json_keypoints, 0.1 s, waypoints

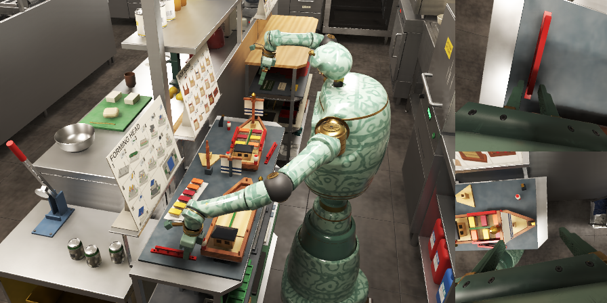R 428 -400 1178, 25 4 -97, 18 -98 0, 110. L 497 572 920, 20 0 -98, 2 -100 1, 30. Base. Camera 67 1542 2081, 22 -79 -57, -97 -26 -2
{"right": {"points": [397.2, -405.4, 1294.3, 416.2, -336.3, 1178.2, 439.4, -464.3, 1178.6]}, "left": {"points": [472.9, 572.4, 1037.7, 497.7, 547.3, 920.3, 496.8, 597.0, 920.0]}, "base": [0.0, 0.0, 0.000]}

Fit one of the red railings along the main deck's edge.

{"right": {"points": [397.8, -405.5, 1294.4, 416.6, -336.0, 1178.5, 439.8, -463.9, 1178.5]}, "left": {"points": [472.2, 572.4, 1038.1, 496.7, 561.9, 920.7, 496.7, 581.9, 920.6]}, "base": [0.0, 0.5, 0.000]}
